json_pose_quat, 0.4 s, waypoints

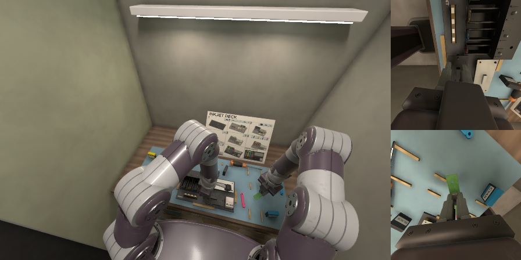R 393 -282 79, -1 0 -100, -77 -64 1, 11. L 320 9 88, 0 0 -100, 97 -24 0, 24. Base. Camera 22 12 845, 70 13 -70, 18 -98 0
{"right": {"position": [0.393, -0.282, 0.079], "rotation": [0.003, 0.905, -0.425, -0.001], "gripper": 0.011}, "left": {"position": [0.320, 0.009, 0.088], "rotation": [0.001, 0.787, 0.617, -0.001], "gripper": 0.024}, "base": [0.000, 0.000, 0.000]}

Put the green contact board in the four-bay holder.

{"right": {"position": [0.407, -0.179, 0.093], "rotation": [0.000, 0.858, -0.513, 0.000], "gripper": 0.008}, "left": {"position": [0.310, 0.108, 0.084], "rotation": [-0.003, 0.914, 0.406, -0.001]}, "base": [0.001, 0.000, 0.001]}
